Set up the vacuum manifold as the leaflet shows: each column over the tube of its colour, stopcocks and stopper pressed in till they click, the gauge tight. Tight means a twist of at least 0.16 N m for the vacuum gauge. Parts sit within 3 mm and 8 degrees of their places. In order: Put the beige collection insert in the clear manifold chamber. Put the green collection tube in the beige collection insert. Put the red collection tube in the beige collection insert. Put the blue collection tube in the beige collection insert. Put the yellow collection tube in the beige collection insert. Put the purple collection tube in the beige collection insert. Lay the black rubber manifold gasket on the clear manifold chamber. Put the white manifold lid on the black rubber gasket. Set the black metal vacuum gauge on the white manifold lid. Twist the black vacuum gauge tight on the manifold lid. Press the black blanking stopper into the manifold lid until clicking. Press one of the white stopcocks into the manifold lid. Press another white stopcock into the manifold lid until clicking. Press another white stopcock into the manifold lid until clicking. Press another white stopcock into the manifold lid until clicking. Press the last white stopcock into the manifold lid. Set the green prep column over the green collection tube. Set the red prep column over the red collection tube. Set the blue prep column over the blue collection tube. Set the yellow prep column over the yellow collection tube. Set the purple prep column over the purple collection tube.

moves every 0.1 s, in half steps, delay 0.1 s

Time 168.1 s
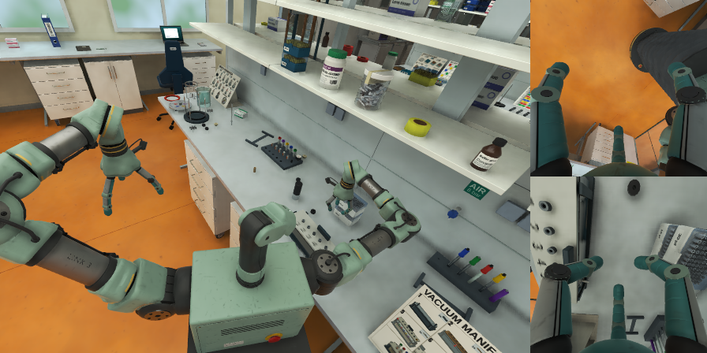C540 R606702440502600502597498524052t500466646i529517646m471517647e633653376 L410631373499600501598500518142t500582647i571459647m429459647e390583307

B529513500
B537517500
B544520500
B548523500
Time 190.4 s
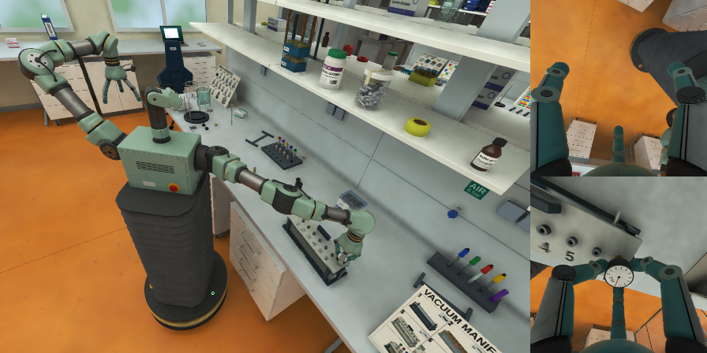C540 R600713380500600500543500410035t500475645i523513645m477513646e531649395 L334632535500600500600500491142t500582647i571459647m429459647e298583476

hold
hold
R497496501500546500500
R497496501500590500500
R497496501500624500500e505510503
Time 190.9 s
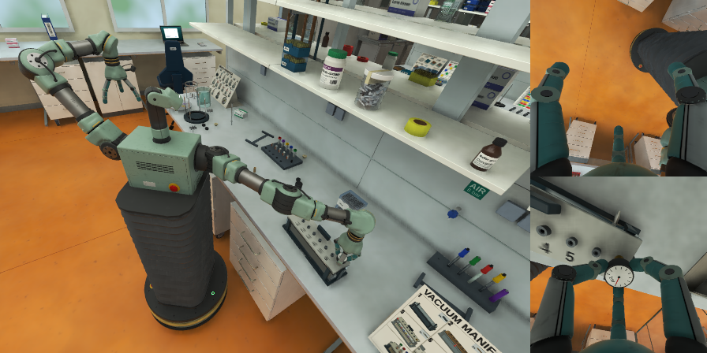C540 R600714380500600500531500405035t500475645i523512645m478513646e532649395 L334632535500600500600500491142t500582647i571459647m429459647e298583476

R497496501500632500500
R497496501500634500500t500515494i477489489
R497496501500634500500
R497496501500632500500
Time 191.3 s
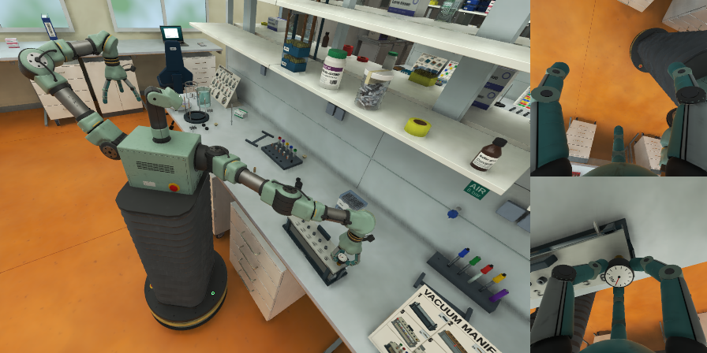C540 R600714380500600500454500411035t500475645i523512645m478513646e532650396 L334632535500600500600500491142t500582647i571459647m429459647e298583476

R497496501501632498500e497508496
R497496501501634498500
R496496498500634500500
R496496500500634500500i476490489
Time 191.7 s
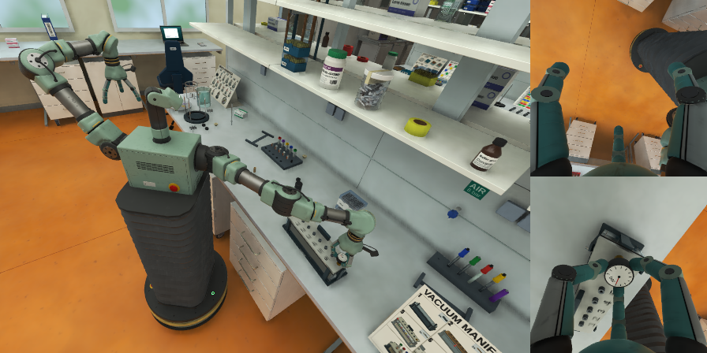C540 R600714380500600500404500472035t500475645i523512645m478513646e531651395 L334632535500600500600500491142t500582647i571459647m429459647e298583476

R496496500500634500500t500515494i477491489m522488489e499510497
R496496500500634500500
R496496500500634500500
R496496500500634500500t500514494i477492489m521489489
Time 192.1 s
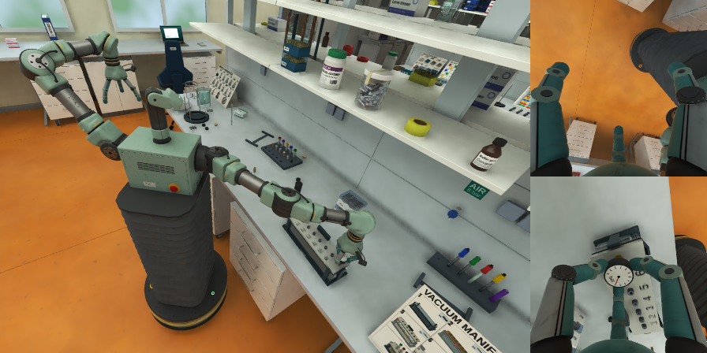C540 R600714380500600500414500551035t500474646i523512645m478512646e531652395 L334632535500600500600500491142t500582647i571459647m429459647e298583476

R497496501500634500500e504512502
R497496501500634500500
R496496503500634500500
R496496503500632500500
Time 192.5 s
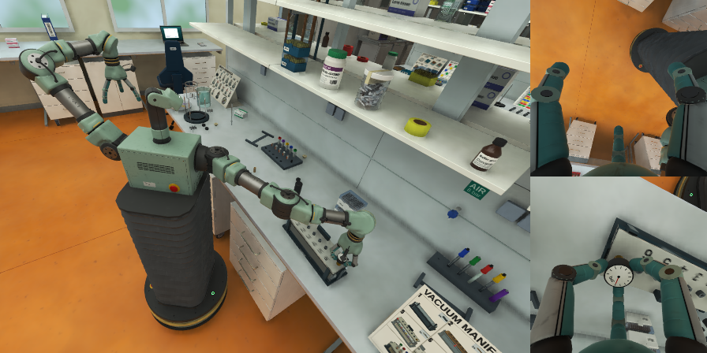C540 R600714379500600500478500598035t500474645i523512645m478512646e531654395 L334631535500600500600500491142t500582647i571459647m429459647e298583476

R495496502500632500500
R496496503500634500500
R496496503500634500500e503516504 Le502498501
R496496503500634500500t500515494i478491489m523489488
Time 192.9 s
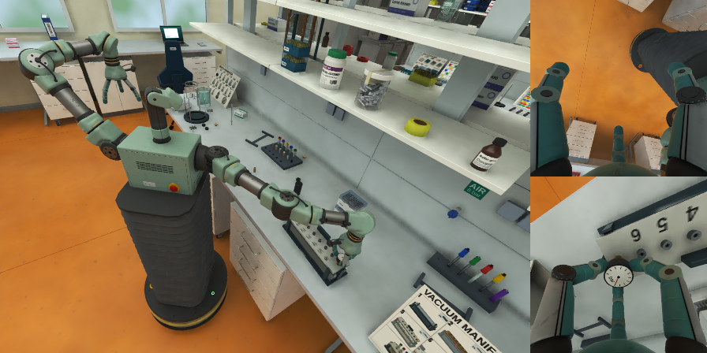C540 R600714379500600500555500583035t500474645i522513645m477512646e531656395 L334632535500600500600500491142t500582647i571459647m429459647e298583476

R496496503500634500500
R496496503500634500500
R498496504500634500500
R498496504500634500500
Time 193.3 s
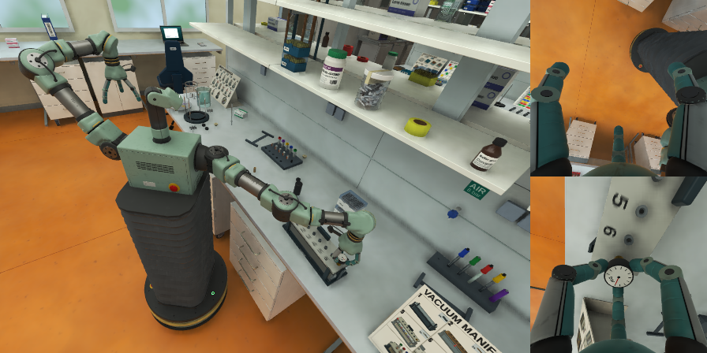C540 R600714380500600500599500517035t500475645i522513645m477512646e531658395 L334632535500600500600500491142t500582647i571459647m429459647e298583476

R498496504500626500500
R498496504500588500500t500513495i479491490m522489489
hold
R496496503501514498500
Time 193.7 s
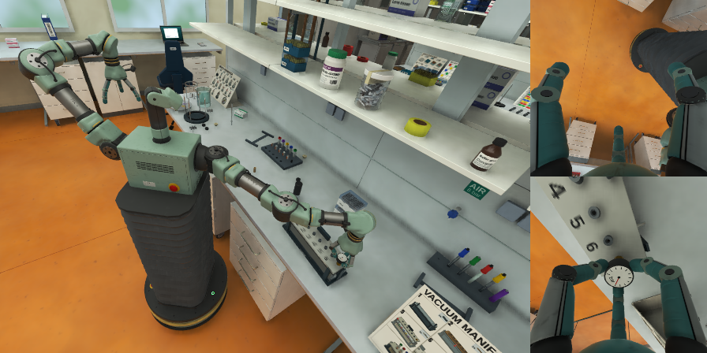C540 R600714380500600500588500452035t500475645i522513645m477513646e532659396 L334632535500600500600500491142t500582647i571459647m429459647e298583476

hold
hold
R497496501500498500500
Rt500512495i480490490m522490489
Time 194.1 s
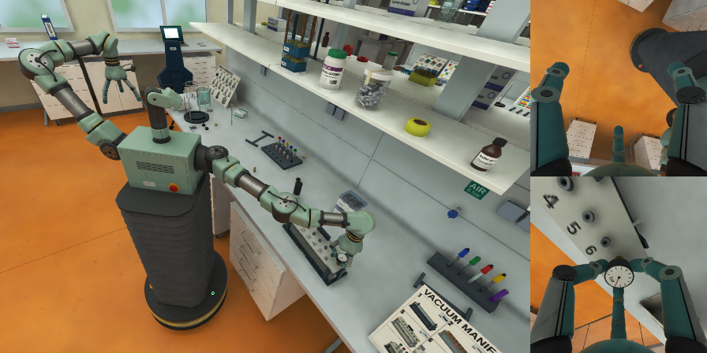C540 R600714380500600500586500449035t500475645i522513645m477513646e531659395 L334632535500600500600500491142t500582647i571459647m429459647e298583476

hold
Rt500509497i485493494m517492493
Rt500503499i495497498m506497498
Rt500499500i501500500m499500500
Rt500498500i501501500m498501500
R499496502t500497500i502501500m498501500
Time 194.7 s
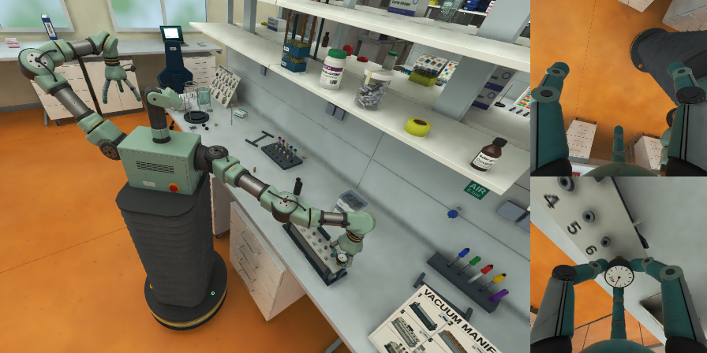C540 R600714380500600500586500450039t500474646i524514646m475514646e531659395 L334632535500600500600500491142t500582647i571459647m429459647e298583476

hold
hold
hold
R496498498500492500500
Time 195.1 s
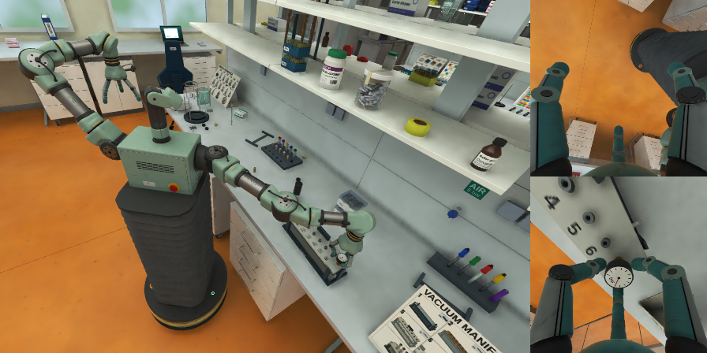C540 R600714380500600500587500450043t500471646i525515646m473515647e532659395 L334632535500600500600500491142t500582647i571459647m429459647e298583476

R496498498500456500500m501500499e502504501
R496496498500416500500
R497496501500386500500
R498496499500374500500
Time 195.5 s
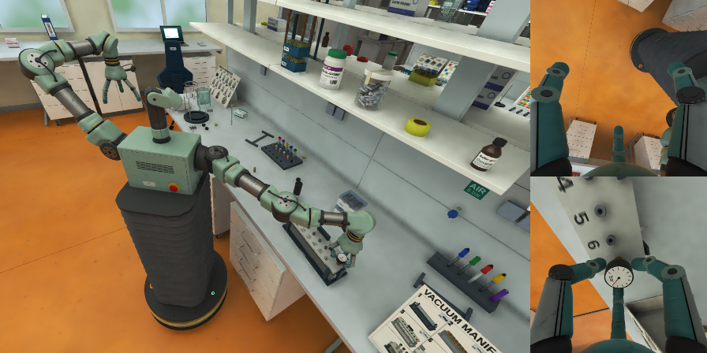C540 R600714380500600500599500488043t500471646i525515646m473515646e531659395 L334632535500600500600500491142t500582647i571459647m429459647e298583476

R496498498500372500500
R496498498500370500500
R496496498502370501500
R498496499500370500500
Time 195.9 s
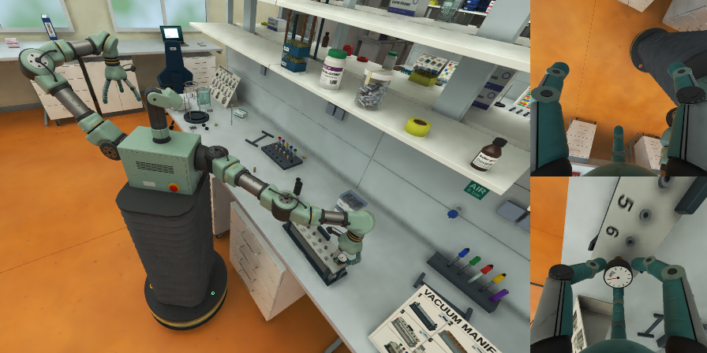C540 R600714380500600500578500562043t500471646i525515646m474515646e531656395 L334632535500600500600500491142t500582647i571459647m429459647e298583476

R498496499500372500500e503494504 Le500498500
R497498501500372500500t500499500m499500501
R498498499500372500500
R498498499500372500500
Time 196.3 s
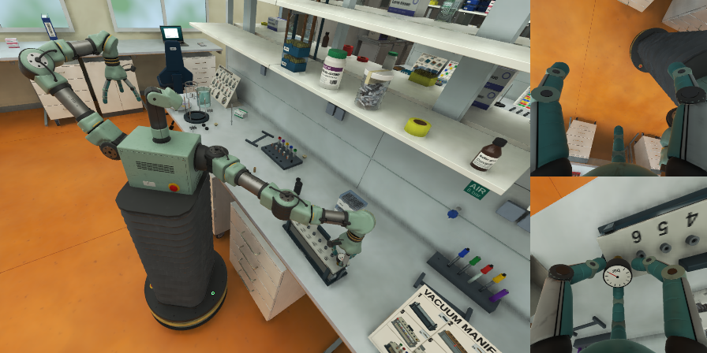C540 R600714380500600500512500599044t500470646i525515646m473515646e531655395 L334632535500600500600500491142t500582647i571459647m429459647e298583476

R498496499500372500500
R498496499500372500500
R498496499500370500500t500499501i501500501m500501500
R498496499500370500500e502498501
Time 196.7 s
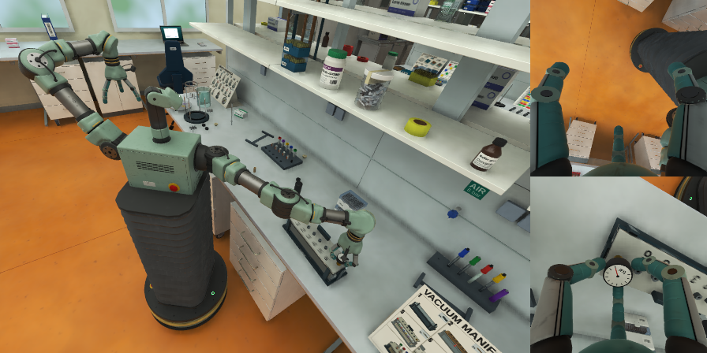C540 R600714380500600499438500579044t500470646i525515646m473515647e531652395 L334632535500600500600500491142t500582647i571459647m429459647e298583476

R498496499500370500500t500499500i502501500
R498498499502372501500t500499500
R498496499500372500500
R498496499500372500500i501500500
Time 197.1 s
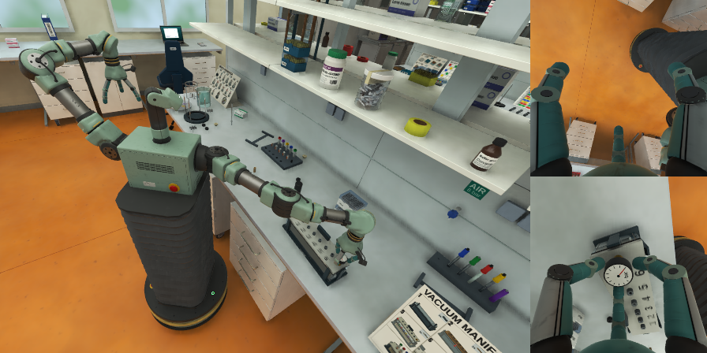C540 R600714380500600500401500512047t500469646i527516646m473516647e532652395 L334632535500600500600500491142t500582647i571459647m429459647e298583476

R497496501500372500500
R498498499500370500500
R497498501502370501500
R498498499502370501500e502500501
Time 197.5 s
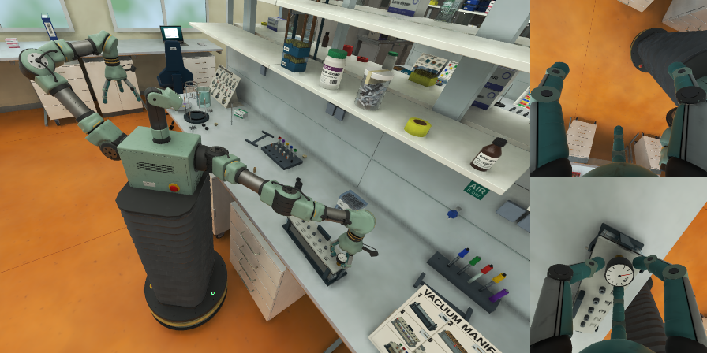C540 R600714380500600500421500438047t500469646i528516646m473516647e532650395 L334632535500600500600500491142t500582647i571459647m429459647e298583476

R497496501500372500500 Le499498502
R497496501501372498500
R496500498500372500500
R496496498500372500500t500504500i497499500m504498500
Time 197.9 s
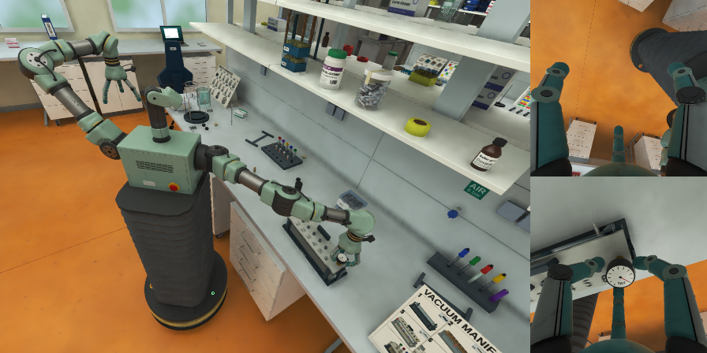C540 R600714380500600500488500401047t500469646i528516646m473516647e531650395 L334632535500600500600500491142t500582647i571459647m429459647e298583476

R498494499500372500500t500505500i497498500
R497498501500378500500i497498500m504498500
R498496499500414500500t500501500i500500501m501499500
Rt500505498i494497498m508496497
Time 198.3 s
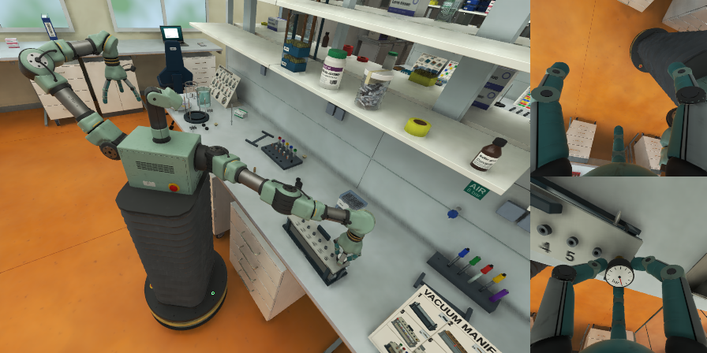C540 R600714380500600500556500417040t500473646i525514646m475514647e531649395 L334632535500600500600500491142t500582647i571459647m429459647e298583476

Rt500512495i485491493m517491492
R497498501502498501500t500512495i484491493m518491492
Rt500510496i487492494m515492493
R497496501t500511496i486492494m517491493
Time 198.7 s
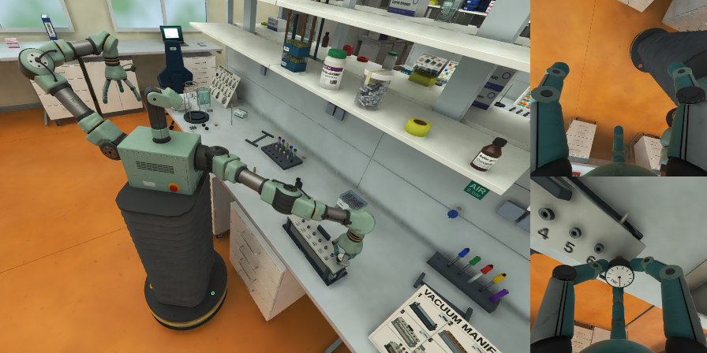C540 R600714380500600500560500420036t500475645i523513645m477513646e532649396 L334632535500600500600500491142t500582647i571459647m429459647e298583476

Rt500513495i483490492m520490491
Rt500515494i480489490m522488489
R497496501500508500500t500512495i483490492m519490491
R497496501498544499500t500509497i487493495m515492494
R499496502498586499500t500508497
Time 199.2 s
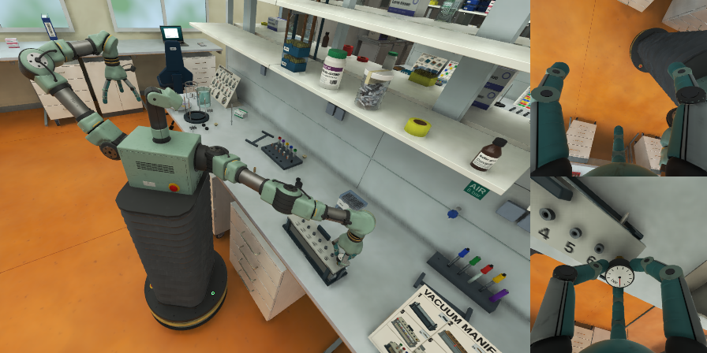C540 R600714380500600500558501419035t500476645i523513645m477513646e532649396 L334632535500600500600500491142t500582647i571459647m429459647e298583476

R499496502500616500500i487494495m514492494
R500496500500626500500i488494495e503510504
R500496500500628500500t500509496i486493494m515491493 Le500500500
R500496500500630500500t500511496i484492493m517490492
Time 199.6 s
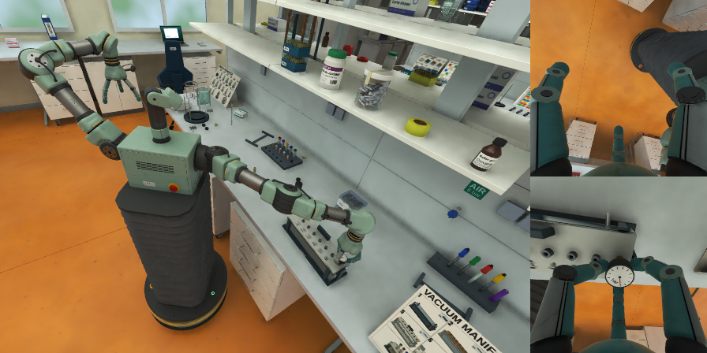C540 R600714380500600500495500400036t500476646i524513646m477513646e532650396 L334632535500600500600500491142t500582647i571459647m429459647e298582476

R498498499498630499500t500512495i483491492m519489491
R498496499498630499500
R498496499498630499500
R498496499501630498500i482492492m518490491
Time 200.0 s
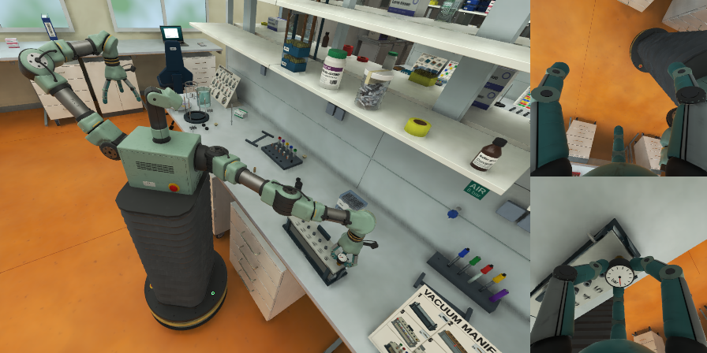C540 R600714380500600500425500433035t500476645i524513645m477513646e532651396 L334632535500600500600500491142t500582647i571459647m429459647e298583476

R498496499500630500500
R496496498500630500500
R496496498500630500500
R496496498500630500500e500512500
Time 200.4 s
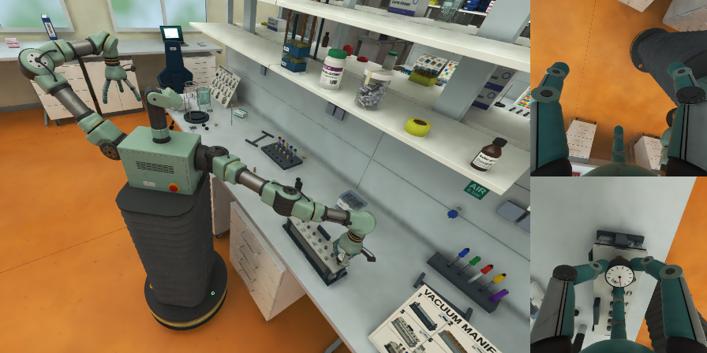C540 R601714380500600500400500506035t500476645i524513645m477513646e532651396 L334632535500600500600500491142t500582647i571459647m429459647e298583476

R496496498500630500500
R496496500500630500500
R496496500498628499500
R496496500500628500500
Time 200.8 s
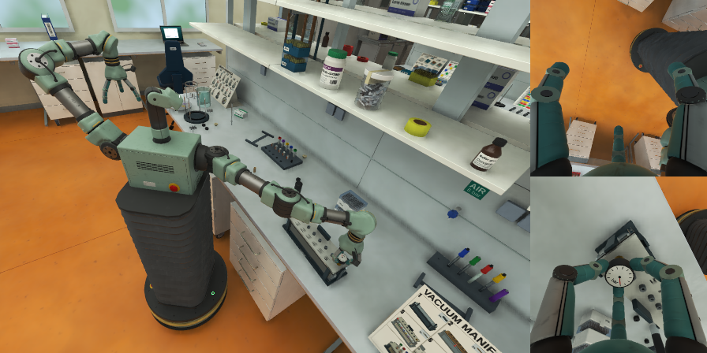C540 R600714379500600500434500575035t500476645i524513645m477513646e532653395 L334632535500600500600500491142t500582647i571459647m429459647e298583476

R496496500500630500500
R496496500500630500500
R496496500500630500500e502514501 Le502498501
R495496502500630500500i482493493m517489492
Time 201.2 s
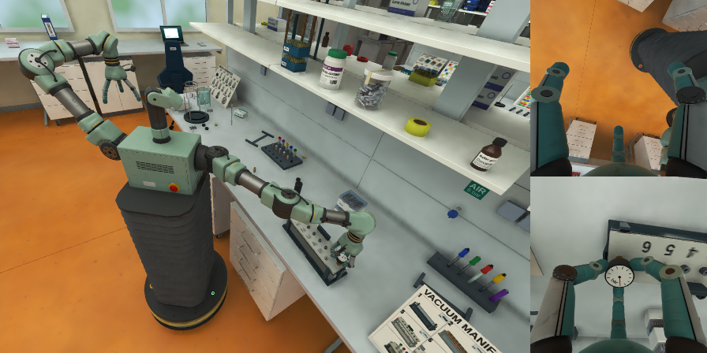C540 R600714379500600500507500600035t500476645i524513645m477513646e532654395 L334632535500600500600500491142t500582647i571459647m429459647e298583476

R495496502500630500500
R495496502500630500500
R496496503500630500500
R496496503500630500500
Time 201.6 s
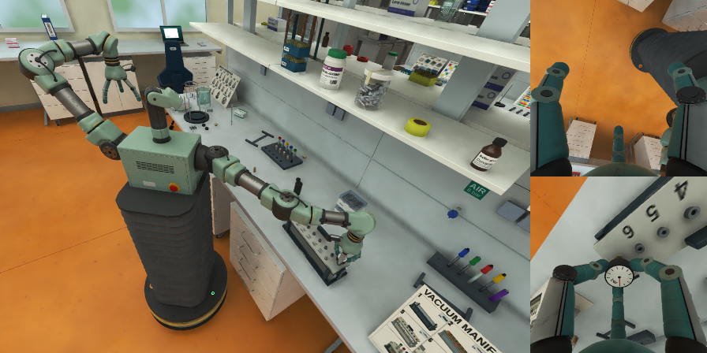C540 R600714379500600500576500565035t500476645i523513646m476512646e531656395 L334632535500600500600500491142t500582647i571459647m429459647e298583476

R496496503500630500500t500511495i484493493m517491492
R496496503500630500500e503516504
R497496501500630500500i485493494
R499496502500622500500m518490492
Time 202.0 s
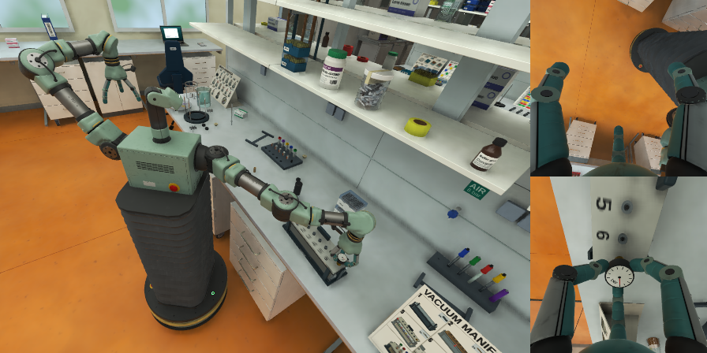C540 R600714380500600500600500492036t500476645i523513646m476512646e531659395 L334632535500600500600500491142t500582647i571459647m429459647e298583476

R497496501500586500500t500512495i483492493m519490491
Ri483492492
R497496501t500507497i489496495m513493494
Ri489496496
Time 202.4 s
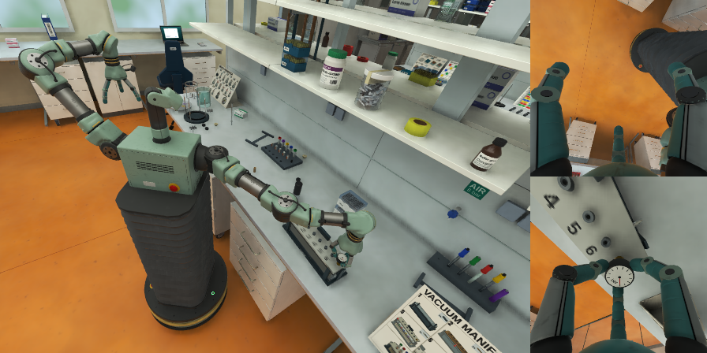C540 R600714380500600500585500448036t500476645i523513646m477513646e532659395 L334632535500600500600500491142t500582647i571459647m429459647e298583476

hold
Rt500506498i490496497m511494496
Rt500502499i497499499m504498499
Rt500499500i501500500m499500500
Rt500498500i502501500m498501500
Rt500497500i502501500m498501500
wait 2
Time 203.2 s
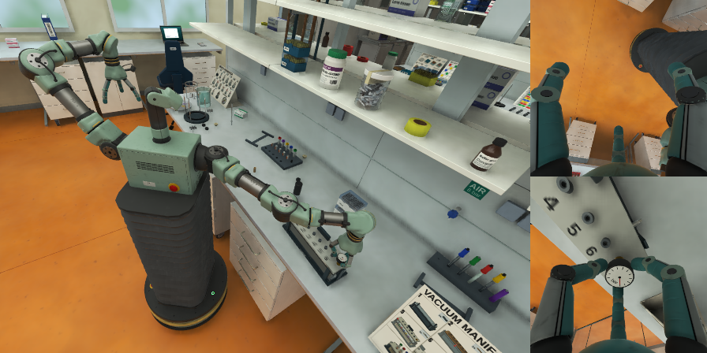C540 R600714380500600500585500448042t500472646i526515646m474514647e532659396 L334632535500600500600500491142t500582647i571459647m429459647e298583476

hold
R498498499500494500500
R498498499500458500500
R496498498500416500500
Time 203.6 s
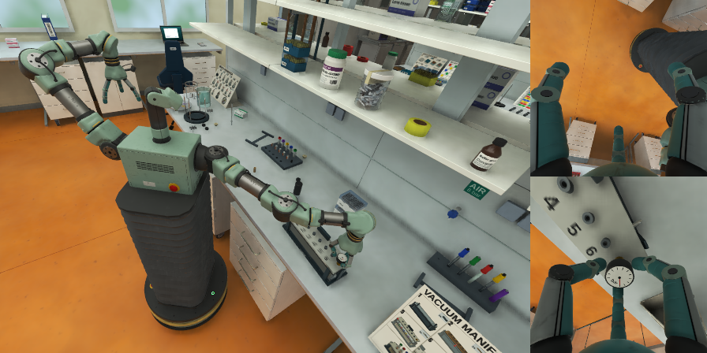C540 R600714380500600500588501453043t500471646i526515646m473514647e532659396 L334632535500600500600500491142t500582647i571459647m429459647e298583476

R496496498500384500500
R497496496500374500500
R497496496501370498500t500499500m499501500
R497496496501370498500t500498500
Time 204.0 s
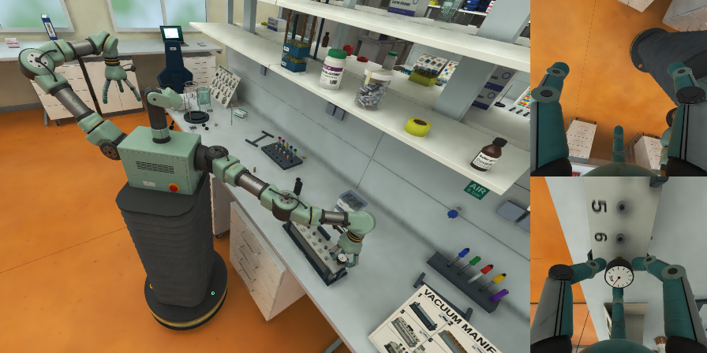C540 R600714380500600500597500524044t500471646i526515646m473514647e532657395 L334632535500600500600500491142t500582647i571459647m429459647e298583476

R497498496500370500500t500498501i501501501e502494501
R498498499500372500500t500498501m500501500
R500498500500372500500
R500496500500372500500i501500500
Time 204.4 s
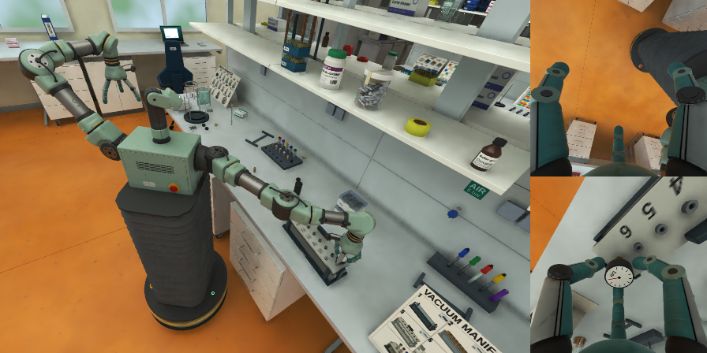C540 R600714380500600500551500586047t500469646i527516647m473516647e531655395 L334632535500600500600500491142t500582647i571459647m429459647e298583476

R499496497500372500500
R498496499500370500500
R498496499500370500500
R500496500500370500500e503498504
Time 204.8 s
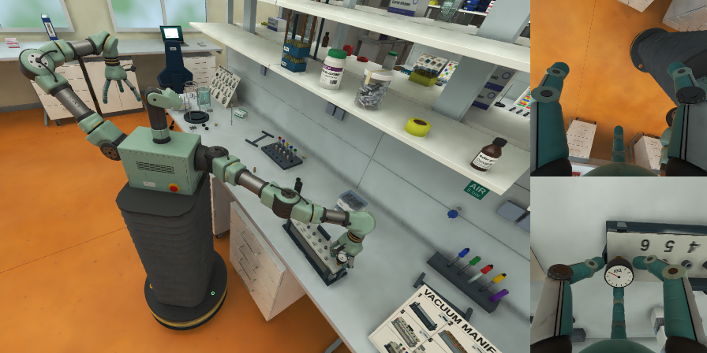C540 R600714379500600500475500597047t500469646i528516647m473516647e532653395 L334632535500600500600500491142t500582647i571459647m429459647e298583476

R500498500500372500500
R500498500500372500500
R497498501500372500500
R499496502500370500500
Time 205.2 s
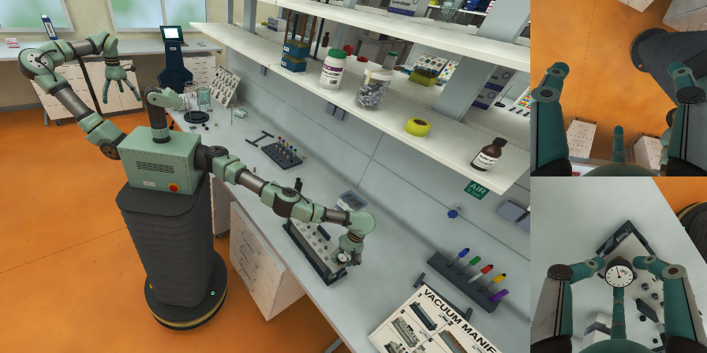C540 R601714380500600500414500551047t500469646i528516647m473516647e532652396 L334632535500600500600500491142t500582647i571459647m429459647e298583476

R497496501500370500500
R497496501500370500500
R497498501500372500500
R497496501500372500500e503502499
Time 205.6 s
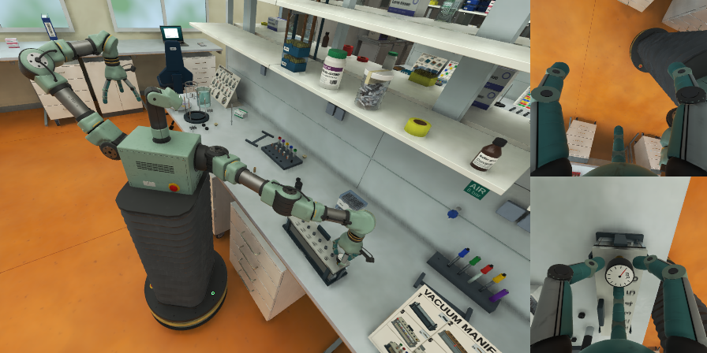C540 R600714380500600500403500475047t500469646i528516647m473516647e532651396 L334632535500600500600500491142t500582647i571459647m429459647e298583476

R498498499500372500500
R497498501502372501500
R496496500502372501500
R496496500500370500500
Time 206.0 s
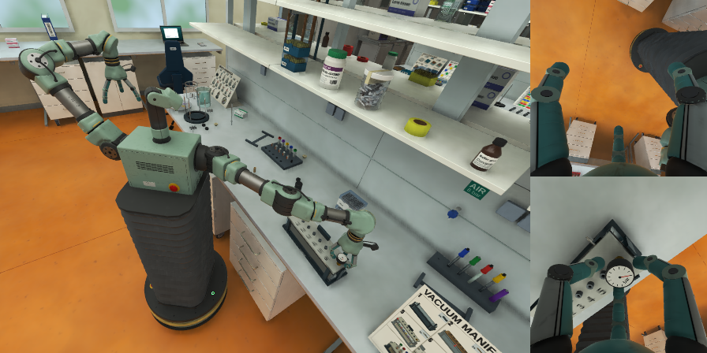C540 R600714380500600500448500414047t500469646i528516647m473516647e532650396 L334632535500600500600500491142t500582647i571459647m429459647e298583476

R496496500500370500500
R496496500500370500500t500504500i496498500m504498500
R496496498500372500500t500505500i495498500
R496498498500378500500t500502500i498499500m501499500
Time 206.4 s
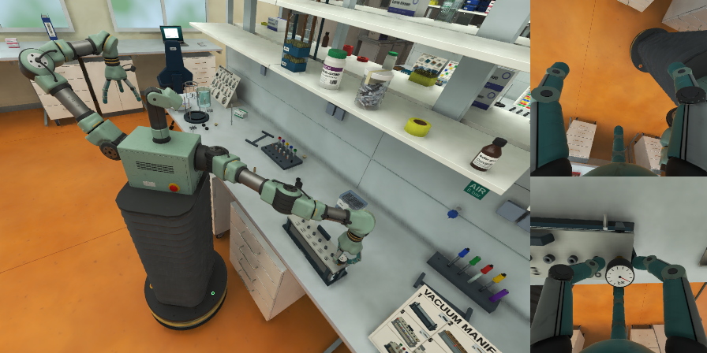C540 R600714380500600500525500403041t500472647i525515647m475515647e532649396 L334632535500600500600500491142t500582647i571459647m429459647e298583476

R496498498502414501500t500504499i494496498m507496498
Rt500510496i486491494m515492494
Rt500517493i478487489m522488489
Rt500510496i485491493m515493493
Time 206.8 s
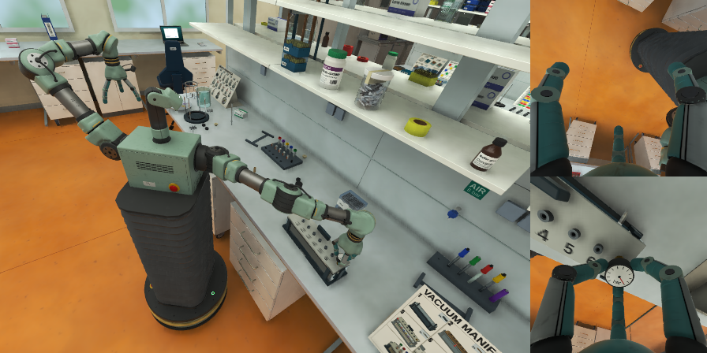C540 R600714380500600500559500419036t500475646i523514646m477512646e532648396 L334632535500600500600500491142t500582647i571459647m429459647e298583476

Rt500508497i488492494m513494494
R497496501500508500500t500507497i488493495m512495495
R497496501500544500500e498508499
R499496502498584499500m513494495
R499496502500616500500t500508497i486492494m514493494
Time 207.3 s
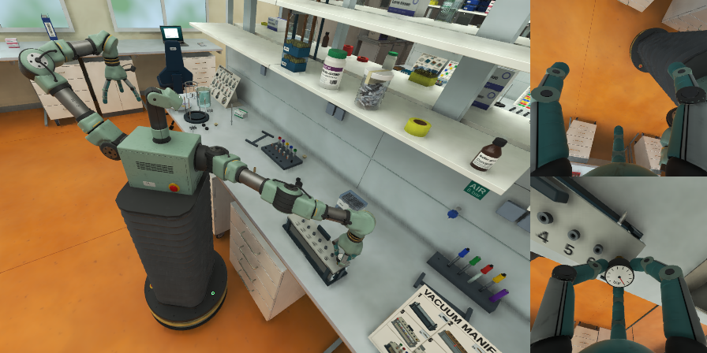C540 R600714380500600500547500412036t500475645i523514646m477513646e532649396 L334632535500600500600500491142t500582647i571459647m429459647e298583476

R499496502500626500500t500510496i485491493m515492493
R499496502501628498500t500512496i482490492m517491492
R499496502498628499500t500513494i480489490m519490490e501510498
R500496500498630499500t500514494i479489489m520489490
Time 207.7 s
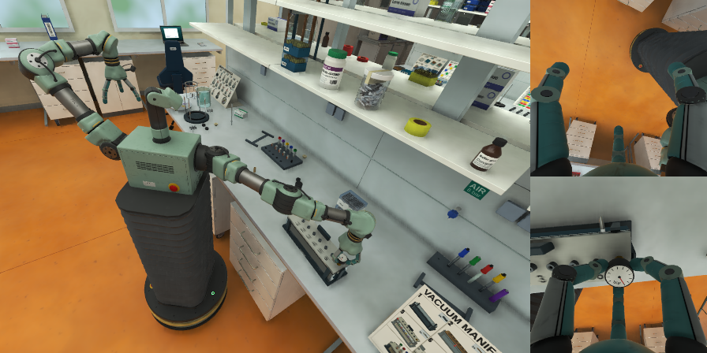C540 R600714380500600500474500404036t500475645i523514646m477513646e532650396 L334632535500600500600500491142t500582647i571459647m429459647e298583476

R500496500500630500500t500513495i480489490
R498496499500630500500
R498496499500628500500
R498496499500630500500
